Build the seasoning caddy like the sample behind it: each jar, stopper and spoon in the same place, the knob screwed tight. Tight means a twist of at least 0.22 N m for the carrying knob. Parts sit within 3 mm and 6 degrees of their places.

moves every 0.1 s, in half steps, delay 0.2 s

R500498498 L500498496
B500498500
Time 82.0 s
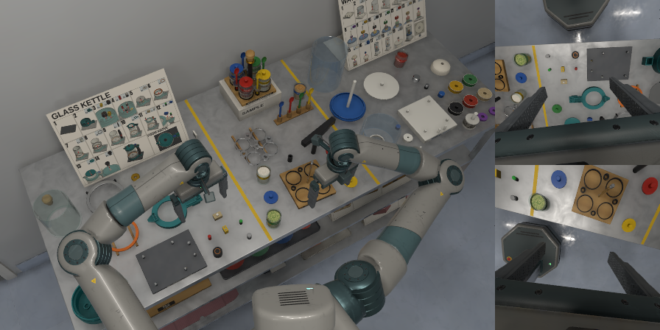C559 R567822419500600500583500556128e643792413 L472806400500600500417500444128e409761348

B500493501
L500498498 B500485503
B500477504
B500469505
R502500498 B501463505
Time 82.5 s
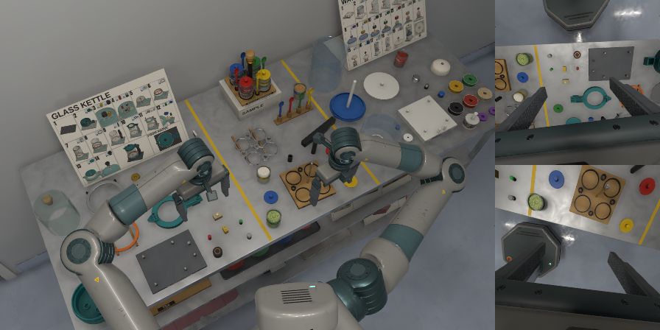C559 R571822422500600500582500557128e647792417 L476805402500600500418500443128e414761350

B501456507
B501450508
B500445509
B500441509
B501436510
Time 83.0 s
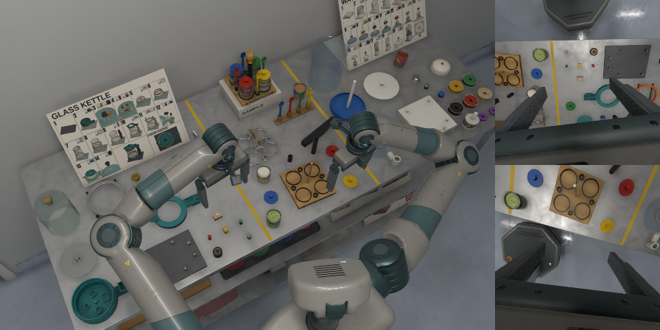C559 R586822436500600500581500559128e663792433 L492806414500600500419500441128e431761361

B501433510
B501431510
B501430511
B501429511
B501429511
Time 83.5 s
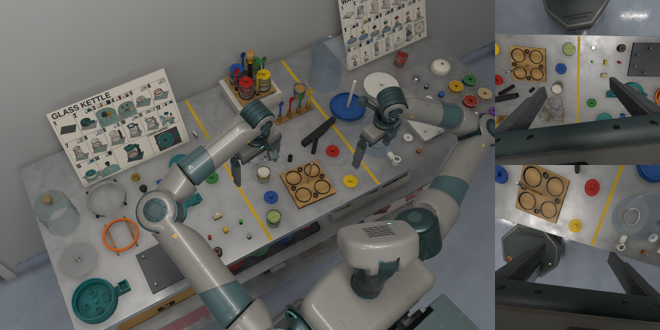C559 R611822461500600500578500562128e685792458 L518806435500600500422500438128e456761377

B501430511
B501432511
B501435510
B501439509
B501444509
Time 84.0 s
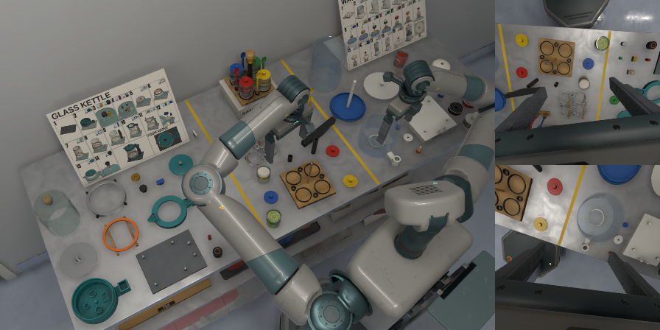C559 R632823482500600500576500565128e707792485 L539806453500600500424500435128e482761395

B500449508
B500454507
R499496496 B500460506
B501467505
B501475504
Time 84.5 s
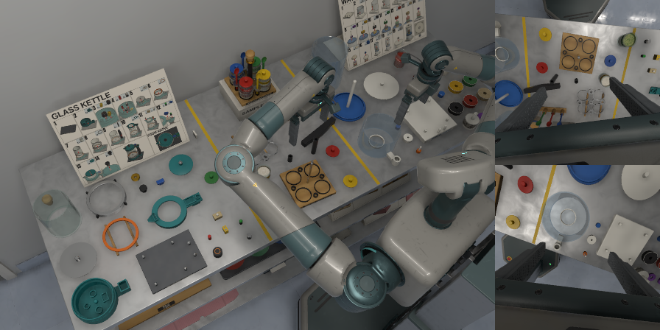C559 R648823501500600500574500567128e722792505 L557806469500600500426500433128e500761408

B500483503
B500490502
hold
hold
hold
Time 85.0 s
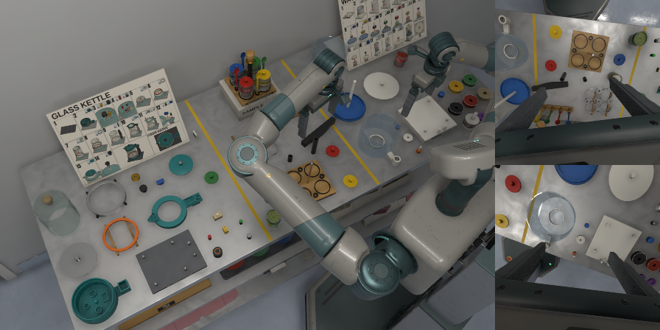C559 R652822505500600500573500568128e727792512 L560805473500600500426500432128e505761412

R482498508500508500500e483500511 L494518501500496500500e498498498
R461498520500516500460e460500524 L489542506500492500500e494490490
R429498536500528500460e428500539 L476576509500486500500e487490483
R403498548500538500460e405498549 L464604513500482500500e481514484
R385500557500544500478e395498551 L458624513500478500500
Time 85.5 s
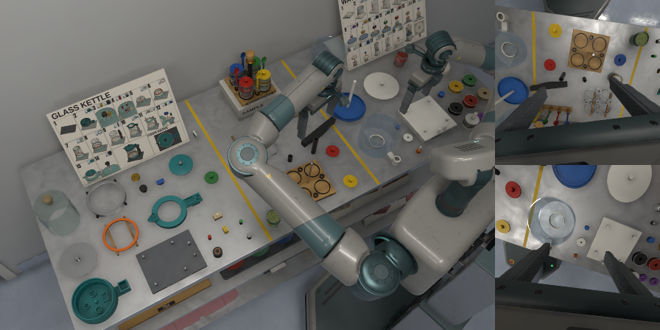C559 R647822508500600499578500562088e722792514 L559811474500600499429499430128e504760411

R378500561502548500500e394484546 L458634515502476500460
R376500563502548500500e395468540 L460638516502476500460
R376498563502550500500e398452535 L462638514502476500460
R376496563502550500500e401442530 L464636515502476500460e490560498
R375498565502550502500 L464632513502476500460e492584498
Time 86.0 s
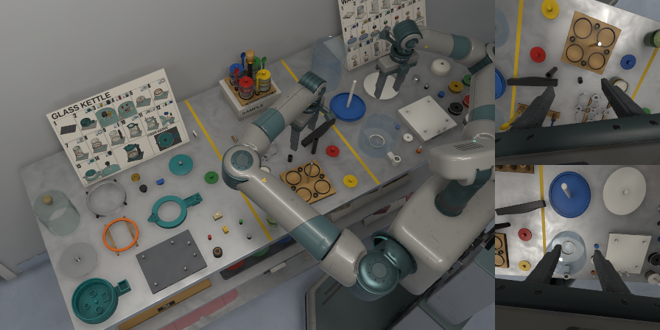C559 R620823522501600498595499530066e700788524 L550841478500600499443499418072e500772409

R375500565503550503500e400434517 L469614512502480500474e496562499
R375510565503550503500e397448514 L476596507500484500500e498578502
R377520565504550501500e394464509 L483560504502490500500e500546500
R382532562503550503500e384494507
R385548559502550502500
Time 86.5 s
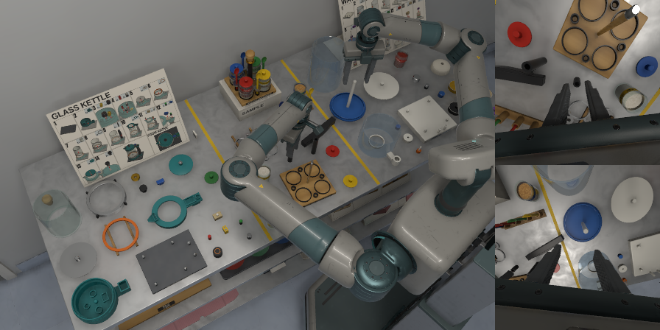C559 R595825536501600499600499495066e679777528 L544862480500600499453499412031e499786409

R389562558502550502500 L500500498
R392572554502550502500
R394578553503550503500
R399584551504550501500
R403584548504548501500
